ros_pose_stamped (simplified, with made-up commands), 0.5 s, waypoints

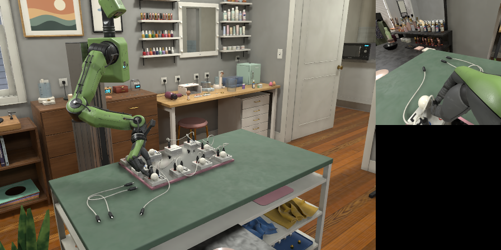R 421 -585 893, 58 -22 -78, -42 -90 -6, 0, tips 16 38 124, 16 59 125, 7 45 63, -10 43 55. Base. Camera 769 -1617 1415, -17 94 -29, 98 17 -2
pose: {position: {x: 0.4210, y: -0.5847, z: 0.8934}, orientation: {x: 0.919, y: -0.216, z: 0.328, w: 0.042}}
gripper: {position: 0.0000}
thumb: {thumb_x: 0.0163, thumb_y: 0.0379, thumb_z: 0.1240}
index: {index_x: 0.0158, index_y: 0.0585, index_z: 0.1249}
middle: {middle_x: 0.0068, middle_y: 0.0452, middle_z: 0.0626}
ring: {ring_x: -0.0099, ring_y: 0.0435, ring_z: 0.0554}
base: {forward: 0.0000, left: 0.0000, turn_left: 0.000}

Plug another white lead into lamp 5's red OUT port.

pose: {position: {x: 0.4202, y: -0.5845, z: 0.8858}, orientation: {x: 0.923, y: -0.206, z: 0.324, w: 0.037}}
thumb: {thumb_x: 0.0173, thumb_y: 0.0584, thumb_z: 0.1155}
index: {index_x: 0.0197, index_y: 0.0371, index_z: 0.1160}
middle: {middle_x: 0.0067, middle_y: 0.0453, middle_z: 0.0627}
ring: {ring_x: -0.0099, ring_y: 0.0435, ring_z: 0.0553}
